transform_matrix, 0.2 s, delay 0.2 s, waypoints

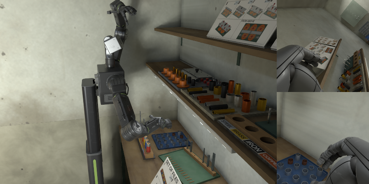R 414 -119 1031, 8 56 -83, 92 27 27, 27, tips 12 19 104, 20 59 105, 6 59 105, -8 34 55, -18 33 50. L 182 -84 1789, 30 -53 -80, -18 79 -59, 81, tips 13 10 103, 18 -89 104, 3 -90 105, -11 -90 102, -24 -88 86. Base. Camera -72 -1580 1816, 19 93 -32, 98 -20 -2
right matrix: -0.374 0.924 0.081 0.414 0.785 0.269 0.558 -0.119 0.494 0.272 -0.826 1.031; gripper: 0.027; thumb: 0.012 0.019 0.104; index: 0.020 0.059 0.105; middle: 0.006 0.059 0.105; ring: -0.008 0.034 0.055; little: -0.018 0.033 0.050
left matrix: -0.937 -0.185 0.296 0.182 -0.322 0.786 -0.528 -0.084 -0.135 -0.590 -0.796 1.789; gripper: 0.081; thumb: 0.013 0.010 0.103; index: 0.018 -0.089 0.104; middle: 0.003 -0.090 0.105; ring: -0.011 -0.090 0.102; little: -0.024 -0.088 0.086
base: 0.000 0.000 0.000

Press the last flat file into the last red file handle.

right matrix: -0.408 0.906 0.111 0.460 0.834 0.320 0.449 -0.172 0.371 0.276 -0.887 1.027; middle: 0.006 0.060 0.105
left matrix: -0.937 -0.186 0.295 0.182 -0.321 0.790 -0.522 -0.084 -0.136 -0.584 -0.800 1.789
